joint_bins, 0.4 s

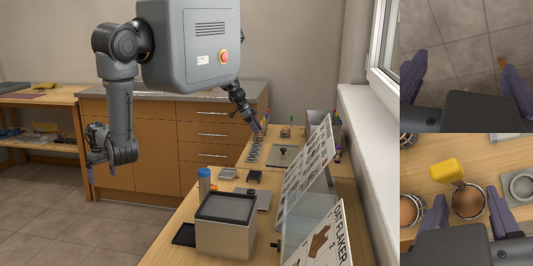R joints 63 6 111 90 57 1 -26, 155 -635 60, -48 -21 -85, -40 92 0, 50. L joints 6 -2 -19 83 3 -90 16, 449 111 -13, 0 0 -100, 0 -100 0, 94. Torso joints 478. Base. Camera -783 802 613, 65 -69 -31, -74 -68 -4

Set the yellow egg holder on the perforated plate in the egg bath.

138 105 102 165 136 129 96 124 128 128 128 128 128 128 128 255 128 128 128 128
